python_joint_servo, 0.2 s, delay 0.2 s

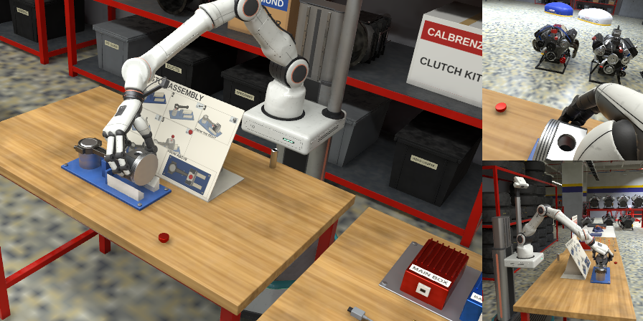R joints 21 36 86 45 48 -62, 771 -80 106, 2 47 -88, 100 -2 1, 97, tips 21 7 177, 34 125 178, 9 126 178, -14 61 79, -31 60 72. Torso joints 499. Camera 1856 952 1009, -73 -46 -50, -57 82 9
arm.servo_j([0.361, 0.634, 1.496, 0.786, 0.834, -1.083])
arm.gripper.move(0.097)
arm.move_thumb(0.021, 0.007, 0.177)
arm.move_index(0.034, 0.125, 0.178)
arm.move_middle(0.009, 0.126, 0.178)
arm.move_ring(-0.014, 0.061, 0.079)
arm.move_little(-0.031, 0.060, 0.072)
torso.move(0.499)

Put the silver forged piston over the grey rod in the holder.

arm.servo_j([0.361, 0.639, 1.500, 0.802, 0.824, -1.093])
arm.gripper.move(0.082)
arm.move_thumb(0.024, 0.038, 0.175)
arm.move_index(0.033, 0.109, 0.178)
arm.move_middle(0.009, 0.110, 0.176)
arm.move_ring(-0.015, 0.062, 0.079)
arm.move_little(-0.031, 0.060, 0.073)
